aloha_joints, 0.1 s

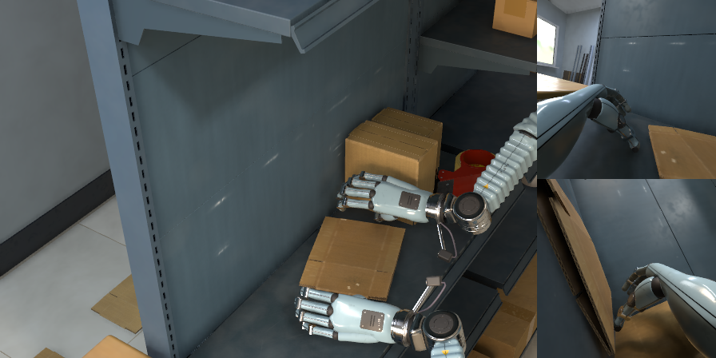R joints 84 55 -99 110 -16 -67 85, 667 -89 43, 63 -32 -71, 75 48 45, 70, tips 16 46 128, 25 132 127, 6 132 127, -11 133 122, -27 136 106. L joints 24 52 -39 125 -28 -66 129, 587 179 35, 64 -50 -58, -74 -60 -30, 69, tips 16 -46 128, 25 -132 127, 6 -132 127, -11 -133 122, -27 -136 106. Torso joints 322. Camera -16 1122 1124, 50 -64 -58, -81 -58 -5
[0.419, 0.905, -0.681, 2.181, -0.481, -1.151, 2.252, 0.64, 0.016, -0.046, 0.128, 0.025, -0.132, 0.127, 0.006, -0.132, 0.127, -0.011, -0.133, 0.122, -0.027, -0.136, 0.106, 1.465, 0.952, -1.730, 1.922, -0.284, -1.171, 1.488, 0.65, 0.016, 0.046, 0.128, 0.025, 0.132, 0.127, 0.006, 0.132, 0.127, -0.011, 0.133, 0.122, -0.027, 0.136, 0.106, 0.322]

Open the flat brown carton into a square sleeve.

[0.414, 0.935, -0.681, 2.177, -0.477, -1.133, 2.279, 0.64, 0.016, -0.045, 0.128, 0.025, -0.132, 0.127, 0.006, -0.132, 0.127, -0.011, -0.133, 0.122, -0.027, -0.135, 0.106, 1.441, 0.943, -1.724, 1.913, -0.315, -1.165, 1.519, 0.65, 0.016, 0.046, 0.128, 0.025, 0.133, 0.127, 0.006, 0.132, 0.127, -0.011, 0.133, 0.122, -0.027, 0.136, 0.107, 0.322]
